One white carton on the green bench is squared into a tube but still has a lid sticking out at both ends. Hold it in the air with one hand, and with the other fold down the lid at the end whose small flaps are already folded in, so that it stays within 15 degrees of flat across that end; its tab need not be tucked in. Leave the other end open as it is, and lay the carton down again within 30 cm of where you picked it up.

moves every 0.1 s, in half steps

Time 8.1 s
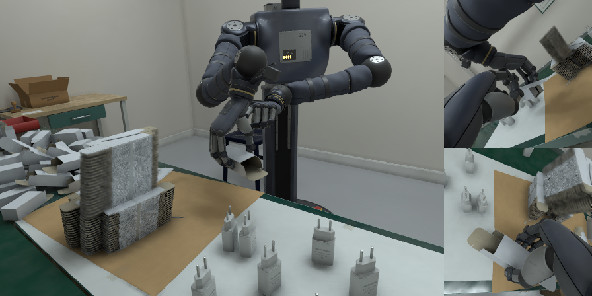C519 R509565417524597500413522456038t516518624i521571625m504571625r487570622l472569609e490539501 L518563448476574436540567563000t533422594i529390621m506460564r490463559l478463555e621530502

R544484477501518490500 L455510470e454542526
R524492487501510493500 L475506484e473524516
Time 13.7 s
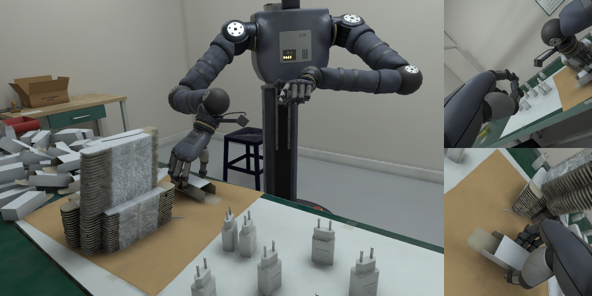C519 R478586436490599507438499421048t515514625i520576625m504576625r488577622l472575609e463546525 L548552470476574437540567563000t533422594i528390621m506460564r490463559l478463555e651540511

Rl501508500
Rl500505500
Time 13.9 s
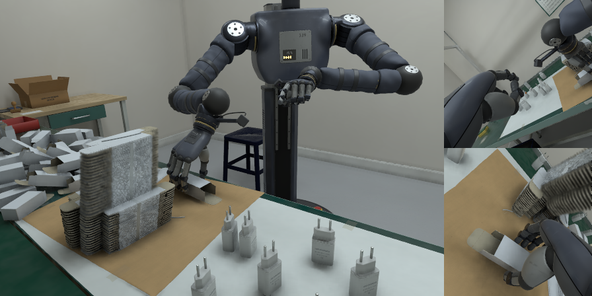C519 R478586436490599507438499421054t515512625i521581625m504581625r488582622l473581609e463546525 L548552470476574437540567563000t533422594i528390621m506460564r490463559l478463555e651540511

Rt500501500
R500484500
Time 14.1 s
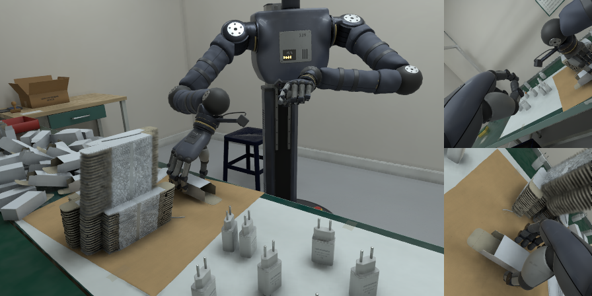C519 R478586436490599507438499421054t515512625i521581625m504581625r488582622l472583609e463546525 L548552470476574437540567563000t533422594i528390621m506460564r490463559l478463555e651540511

R500458500e491482492
R505434504e488474490
